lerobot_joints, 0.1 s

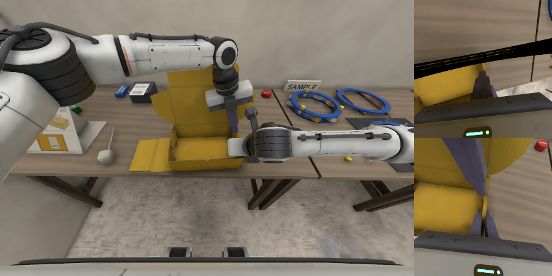R joints 77 40 -92 129 41 -87 88, 464 -118 817, 58 3 -82, 5 -100 0, 9. L joints 101 1 -102 67 112 -70 65, 507 -102 878, 1 -27 -96, 4 -96 27, 0. Torso joints 274. Base. Head 0 49. Camera 149 -1 1239, 66 0 -75, 0 -100 0
{"right_j1.pos": 77.4, "right_j2.pos": 40.1, "right_j3.pos": -91.9, "right_j4.pos": 129.4, "right_j5.pos": 40.9, "right_j6.pos": -86.6, "right_j7.pos": 88.4, "right_grip.pos": 7, "left_j1.pos": 101.0, "left_j2.pos": 1.2, "left_j3.pos": -101.7, "left_j4.pos": 66.9, "left_j5.pos": 111.6, "left_j6.pos": -69.7, "left_j7.pos": 64.7, "left_grip.pos": 0, "t1.pos": 273.6, "forward.pos": 0.0, "left.pos": 0.0, "turn_left.pos": 0.0, "pan.pos": 0.0, "tilt.pos": 49.0}

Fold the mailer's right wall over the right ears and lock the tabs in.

{"right_j1.pos": 77.1, "right_j2.pos": 40.0, "right_j3.pos": -92.2, "right_j4.pos": 129.1, "right_j5.pos": 41.1, "right_j6.pos": -86.4, "right_j7.pos": 88.3, "right_grip.pos": 0, "left_j1.pos": 105.1, "left_j2.pos": 6.3, "left_j3.pos": -103.4, "left_j4.pos": 73.3, "left_j5.pos": 112.4, "left_j6.pos": -72.3, "left_j7.pos": 65.8, "left_grip.pos": 0, "t1.pos": 273.7, "forward.pos": -0.1, "left.pos": 0.1, "turn_left.pos": 0.0, "pan.pos": 0.0, "tilt.pos": 48.9}
